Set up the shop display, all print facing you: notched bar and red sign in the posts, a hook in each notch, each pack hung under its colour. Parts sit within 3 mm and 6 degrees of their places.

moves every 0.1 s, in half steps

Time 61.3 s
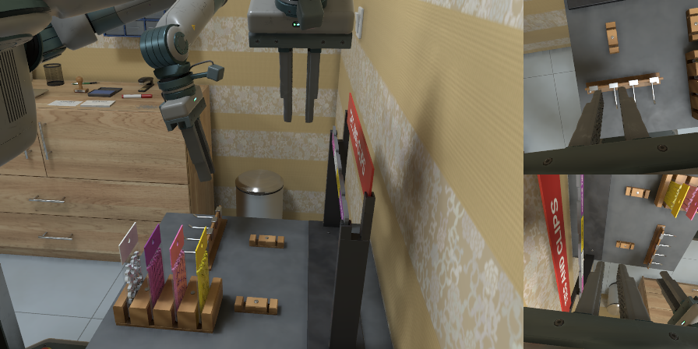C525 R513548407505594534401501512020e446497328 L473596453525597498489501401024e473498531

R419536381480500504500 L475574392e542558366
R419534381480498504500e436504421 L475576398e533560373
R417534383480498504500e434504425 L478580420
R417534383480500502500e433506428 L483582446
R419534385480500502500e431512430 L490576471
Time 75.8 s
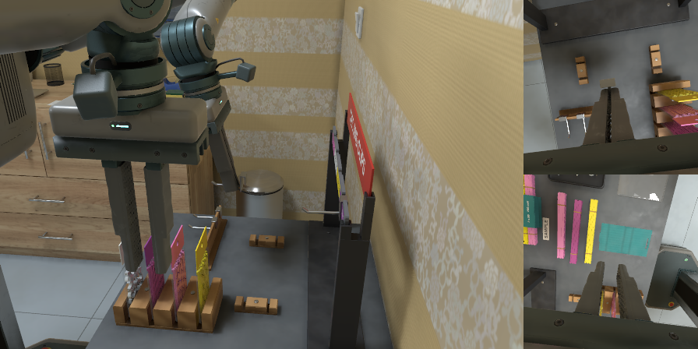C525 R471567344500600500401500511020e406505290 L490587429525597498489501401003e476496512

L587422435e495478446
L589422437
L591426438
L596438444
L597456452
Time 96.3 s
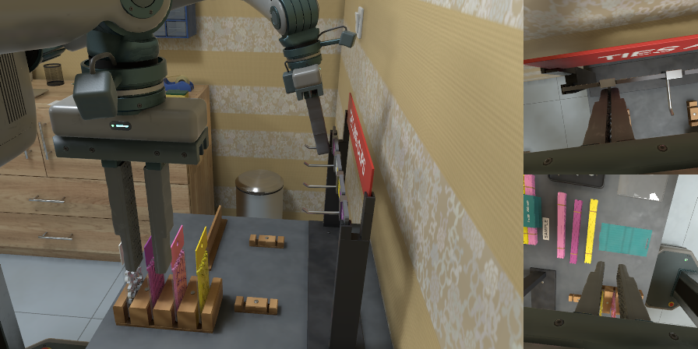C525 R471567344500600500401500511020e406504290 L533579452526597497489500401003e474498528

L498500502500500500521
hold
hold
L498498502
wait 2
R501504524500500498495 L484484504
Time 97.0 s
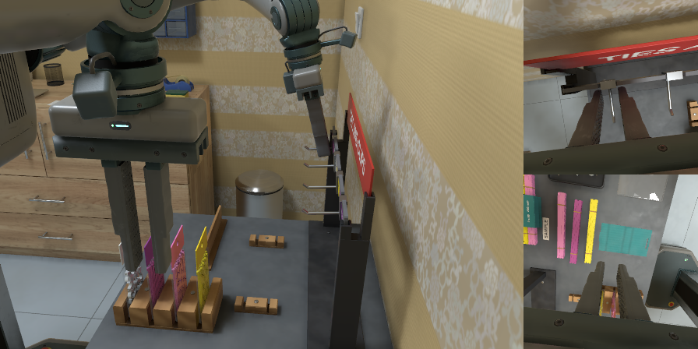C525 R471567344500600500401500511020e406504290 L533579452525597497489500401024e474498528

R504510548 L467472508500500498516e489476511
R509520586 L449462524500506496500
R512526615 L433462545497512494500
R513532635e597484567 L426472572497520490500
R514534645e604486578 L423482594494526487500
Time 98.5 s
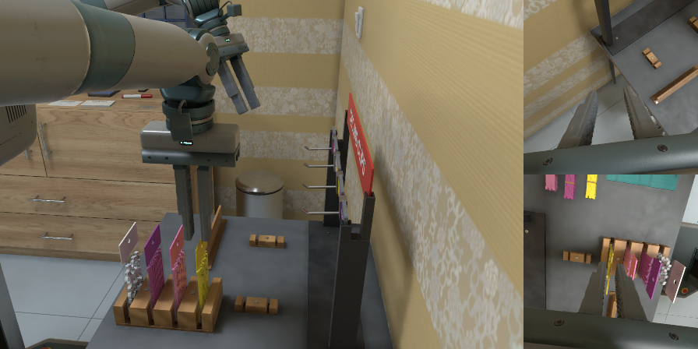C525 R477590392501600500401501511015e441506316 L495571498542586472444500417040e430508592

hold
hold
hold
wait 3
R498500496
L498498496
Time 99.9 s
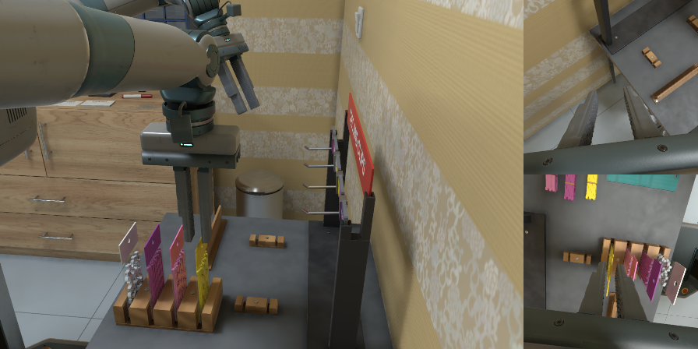C525 R477590391501600500401501511015e440506316 L495571498541587472444500417040e429508593

R498530498
R498534498
R498532498
R496528499
hold
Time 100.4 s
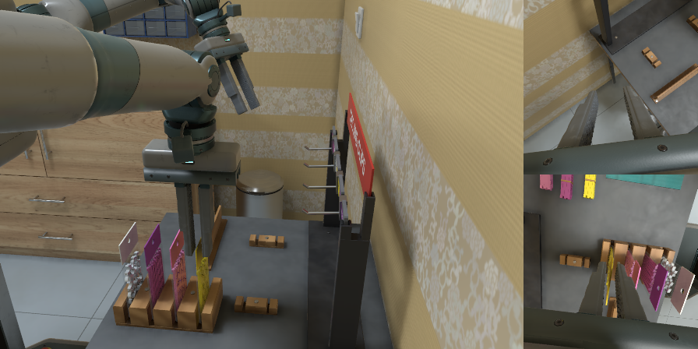C525 R477597391500600500401500511015e441510316 L495571498541587472444500417040e429508593

R498508500
hold
hold
hold
R498498498500500500485
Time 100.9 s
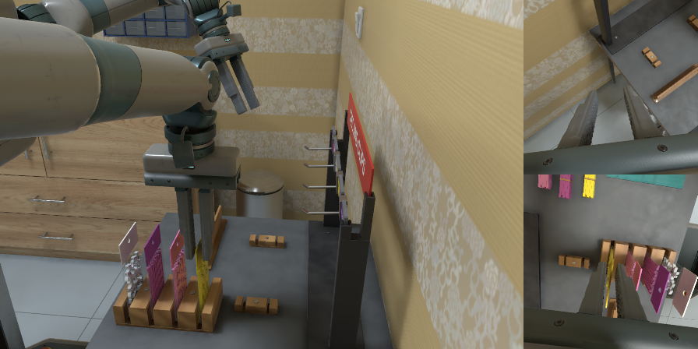C525 R477598391500600500401500511014e442511316 L495571498541587472444500417040e429508593

hold
hold
hold
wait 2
R498480498e499482504
R498458500e497472504
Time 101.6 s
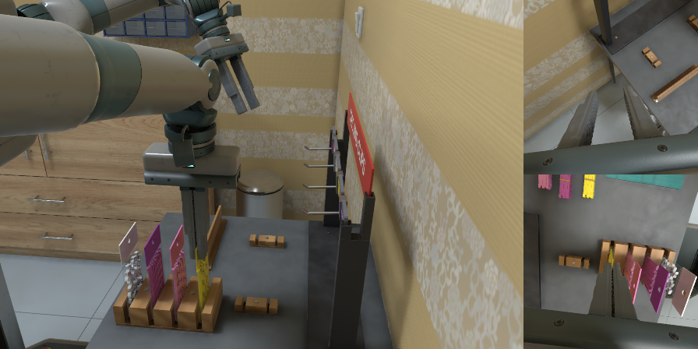C525 R477597391500600500401500511001e442511316 L495571498541587472444500417040e429508593

R500428500
R504410503
R524410515
R548424530
R577446549
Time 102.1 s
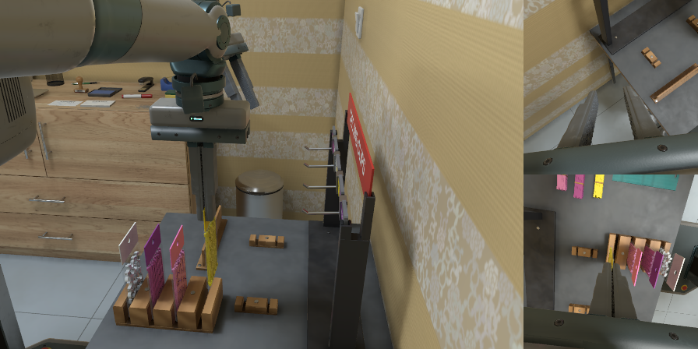C525 R482580394500600500401500511001e441502319 L494571498541587472444500417040e429508593

R598462560e557484590
R613476565
R616482562
R614492544
R606500525
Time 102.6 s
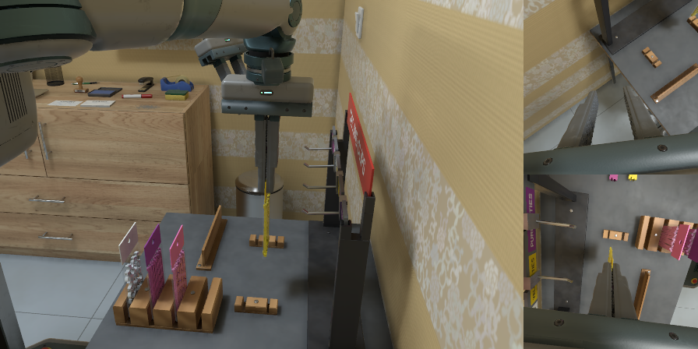C525 R505576406499600500401499511001e453501337 L495571498541587472444500417040e429508593

R586508508
R562508498
R536506496
hold
hold
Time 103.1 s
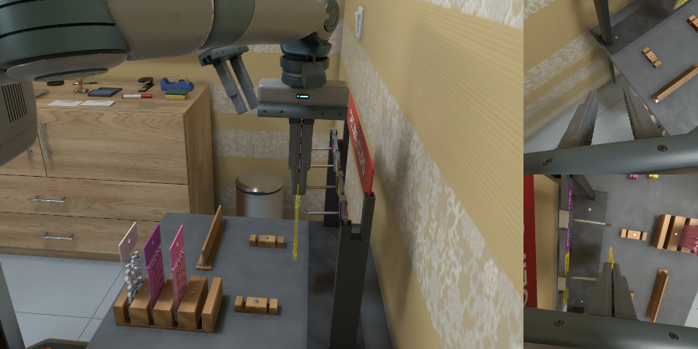C525 R516578407500600500401500511001e457504344 L495571498541587472444500417040e429508593

hold
hold
R501500496
R505502495500498498500
R507502495
R510502497
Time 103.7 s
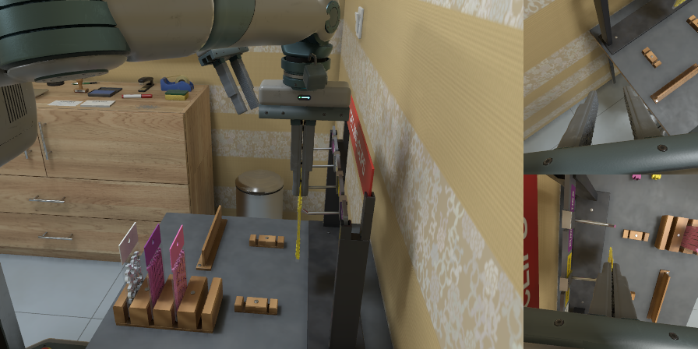C525 R517578406501600500401501511001e457505345 L495571498541587472444500417040e429508593

R512504497500500500500
R516508496
R522508495
R528504495
R528500495
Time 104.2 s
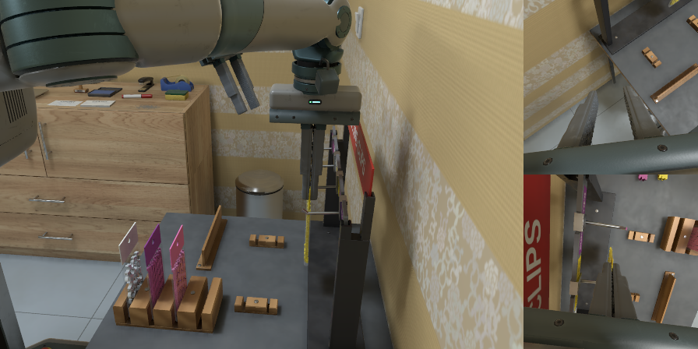C525 R521579406500600500401500511001e459506347 L495571498541587472444500417040e429508593

R526500495
R516498496
R508498497
hold
hold
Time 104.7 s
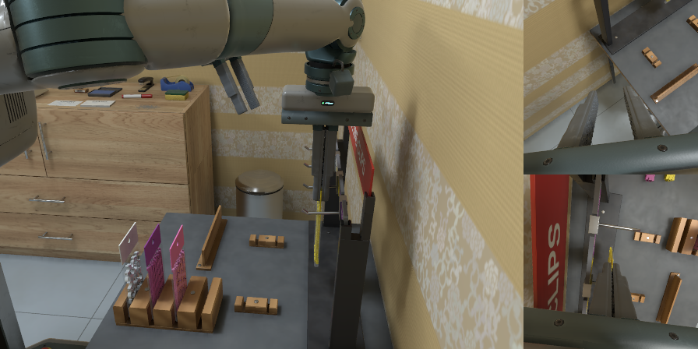C525 R525580405501600500401501511001e460507349 L495571498541587472444500417040e429508593

hold
R498498498500500500514
hold
hold
hold
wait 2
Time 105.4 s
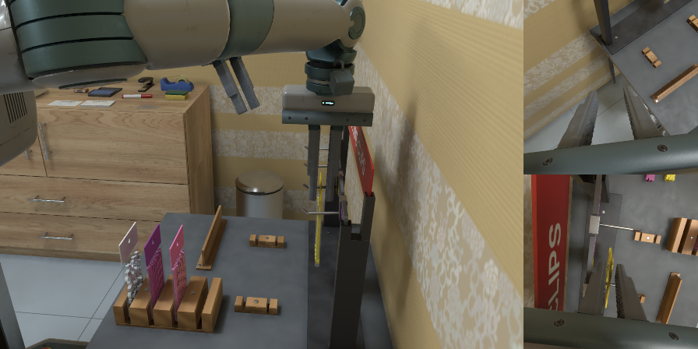C525 R525580405500600500401500511015e460507349 L495571498541587472444500417040e429508593

R498480498
R496462499
R490444499
R476440501e490464499
R446452503
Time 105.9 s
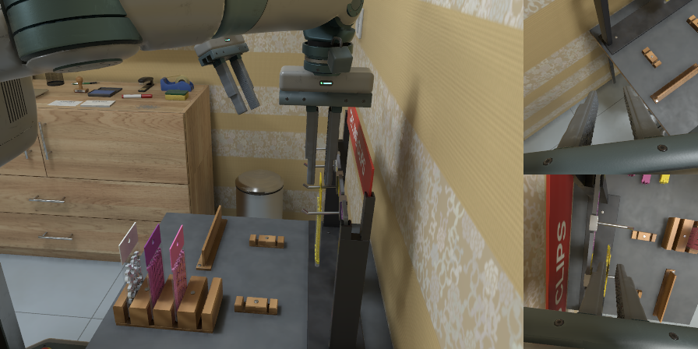C525 R523571406501600500401501511015e459503349 L495571498541587472444500417040e429508593

R414468503
R387488496
R372500488
R368514476
R369524464e454496419
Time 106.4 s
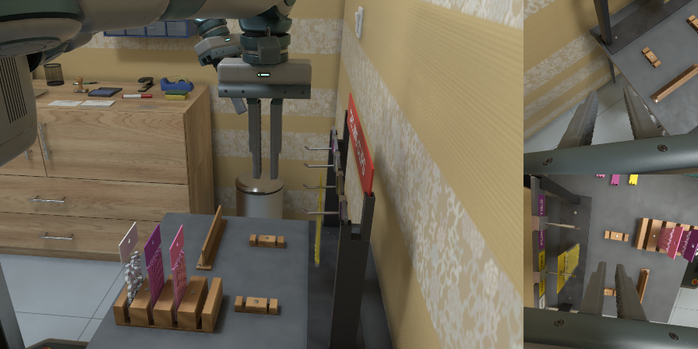C525 R500570404502600499401502511015e451498336 L495571498541587472444500417040e429508593

R370532458e452502419
R371536453e450506420
R373538451e450512424
R377540453e453516431
R396552460
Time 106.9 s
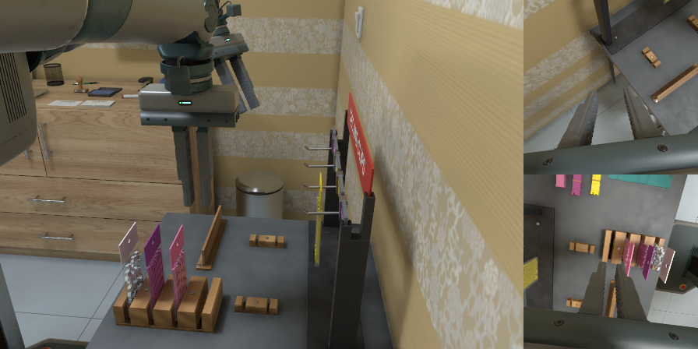C525 R475578395502600500401502511015e440498319 L494571498541587472444500417040e429508593

R422562471
R451566482
R477560491
R490540497
R496520499
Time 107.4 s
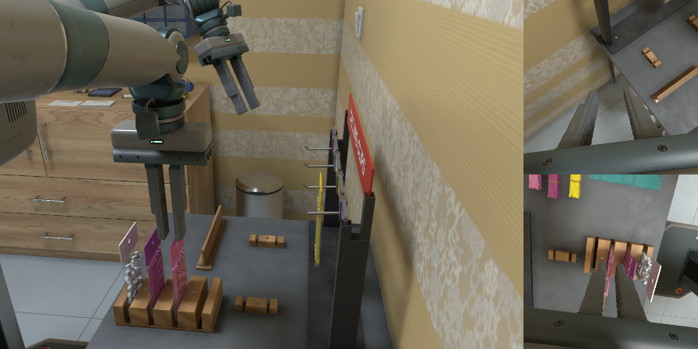C525 R467590392501600500401501511015e438505314 L495571498541587472444500417040e429508593

hold
hold
hold
hold
R498516500
R498532502
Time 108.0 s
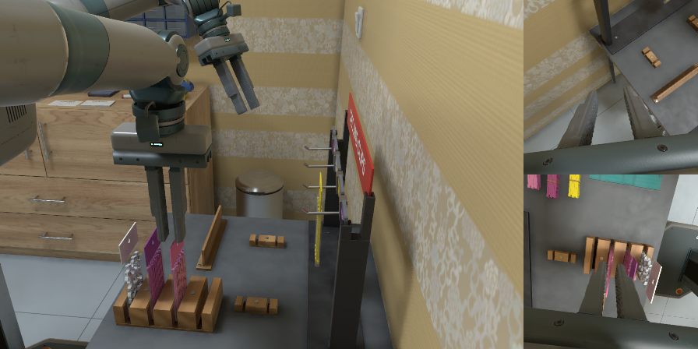C525 R467591392501600500401501511015e438506314 L495571498541587472444500417040e429508593

R496542502500500502500e510520503
R498540500
R498528500
hold
hold
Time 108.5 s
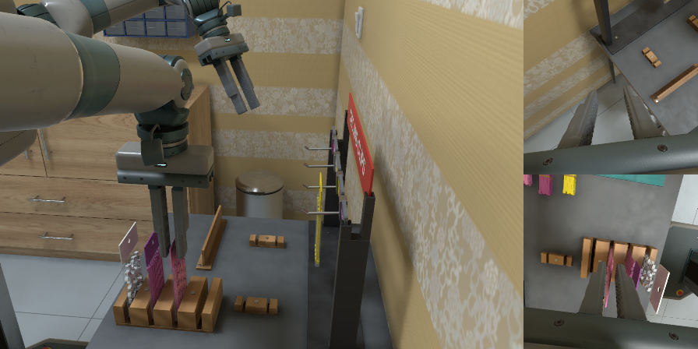C525 R467598392499600500401499511015e440509315 L495571498541587472444500417040e429508593

hold
R498498498500500498485
hold
hold
hold
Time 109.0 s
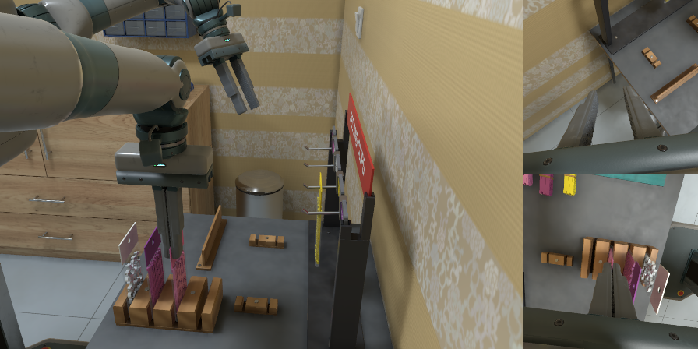C525 R467598392500600500401500511001e440509315 L495571498541587472444500417040e429508593

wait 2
R498478498
R498456500
R500426502
R503408508
R517412526
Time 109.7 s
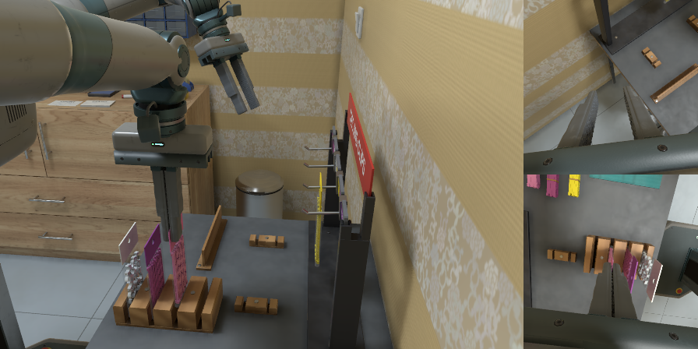C525 R467588393500600500401500511001e439504315 L495571498541587472444500417040e429508593

R535430552e528458551
R556456580e552468582
R571474600e567482603
R580484613e570492612
R581488617502500500500e569500620
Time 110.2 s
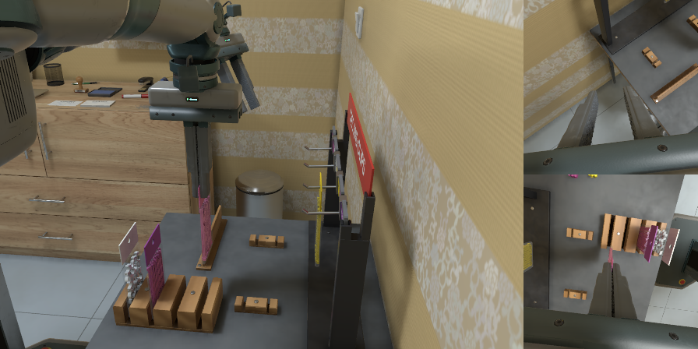C525 R479578409500600499401500511001e448498331 L495571498541587472444500417040e429508593

R581490617e564506623
R581490615e556506624
R581490615
R583490615
R586490612
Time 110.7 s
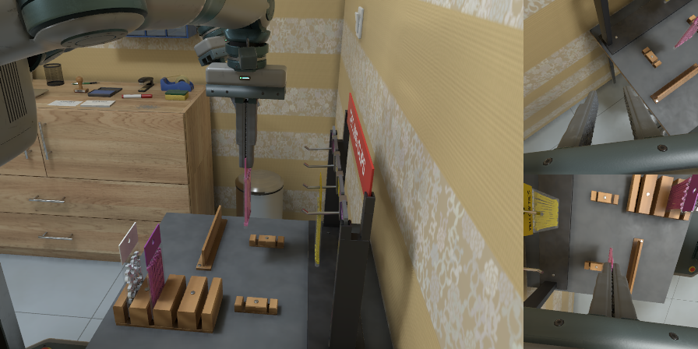C525 R496576433499600500401499511001e460499357 L495571498541587472444500417040e429508593

R590494606
R595500581
R597506552
R583510522
R565510502
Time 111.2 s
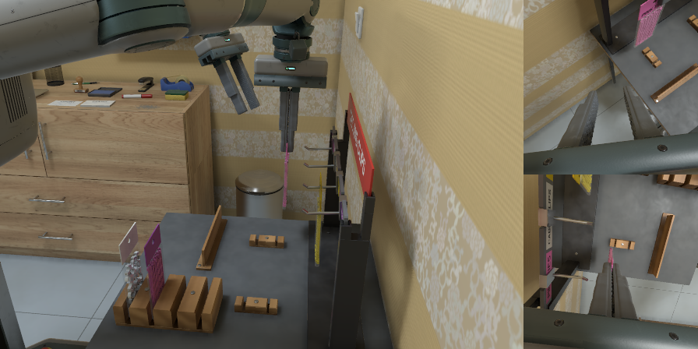C525 R516577449499600500401499511001e465505380 L495571498541587472444500417040e429508593

R537506493
hold
hold
R500498498
hold
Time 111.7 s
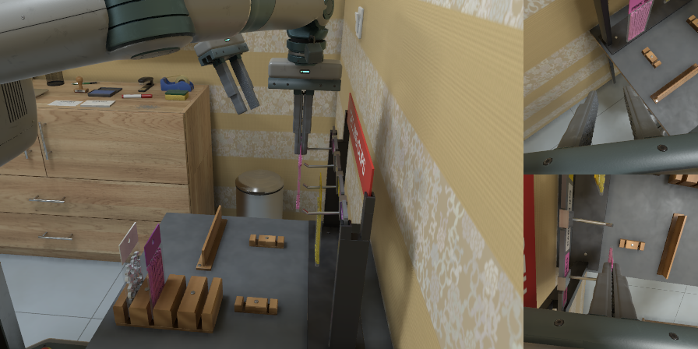C525 R521578449500600500401500511001e466507383 L495571498541587472444500417040e429508593

hold
R502500498
R506500497500500498500
R508500497
R510500497
